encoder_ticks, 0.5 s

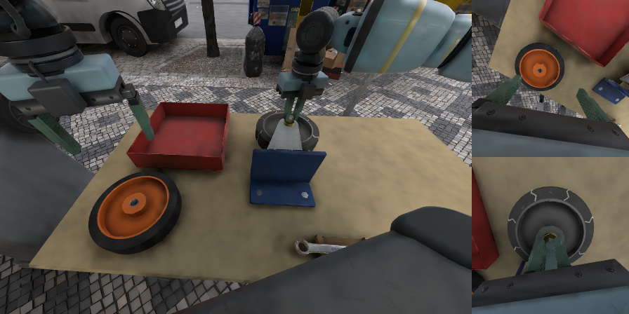R joints -36 133 72 89 105 -88 -134, 567 -301 131, 0 1 -100, -11 -99 -1, 18. L joints 148 31 -92 101 -67 97 -110, 477 124 229, 0 0 -100, 0 -100 0, 110. Torso joints 328. Base. Camera 214 -22 425, 63 -19 -76, -29 -96 0
1636,3559,2865,3065,3238,1052,525,18,3729,2405,1002,3192,1291,3152,799,110,328,0,0,2048

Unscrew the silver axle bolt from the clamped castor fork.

1625,3555,2883,3066,3227,1044,243,31,3729,2405,1002,3192,1290,3151,799,110,328,0,0,2048
